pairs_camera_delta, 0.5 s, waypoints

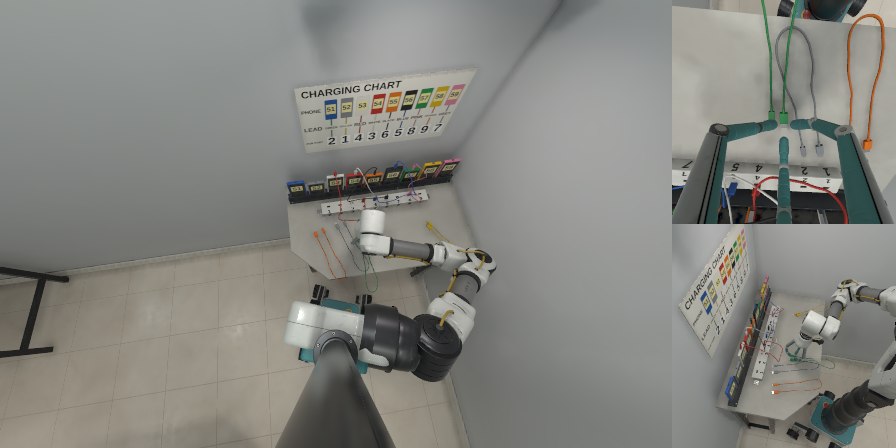R 104 52 1074, -4 20 98, -96 -29 2, 23, tips 0 -18 199, 15 9 199, -15 9 200. Base. Camera 1079, 0 -36 -93

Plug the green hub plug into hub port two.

position x=-2 y=+12 z=+44 rotation rx=+0.1 ry=+0.0 rz=+0.5 grip=+1 thumb thumb_x=+0 thumb_y=+0 thumb_z=+0 index index_x=+0 index_y=+0 index_z=+0 middle middle_x=+0 middle_y=+0 middle_z=+0 | base forward=+0 left=+0 turn_left=+0.0
